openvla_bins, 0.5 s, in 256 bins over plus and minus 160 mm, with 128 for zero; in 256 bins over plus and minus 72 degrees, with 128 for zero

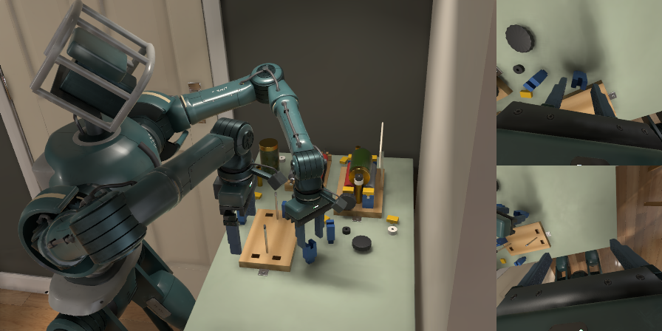R -10 124 1096, 9 84 53, -23 54 -81, 110. L 151 174 1346, 9 84 53, -80 38 -46, 46. Base. Camera 957, -9 -84 -53

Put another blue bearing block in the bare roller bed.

128 128 128 128 128 128 255 130 147 141 128 128 128 14 128 128 128
